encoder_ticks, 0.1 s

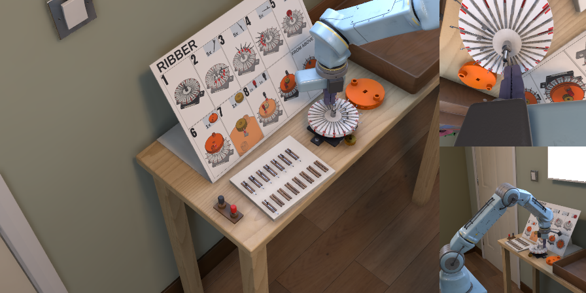R joints 16 42 21 89 -34 61 -151, 626 -27 821, -1 1 -100, 57 82 0, 0. Torso joints 397. Camera 4 796 1887, 51 -40 -77, -69 -72 -8
2228,2529,2283,3062,1667,2742,332,0,397

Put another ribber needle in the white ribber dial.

2228,2528,2282,3064,1667,2739,335,0,397
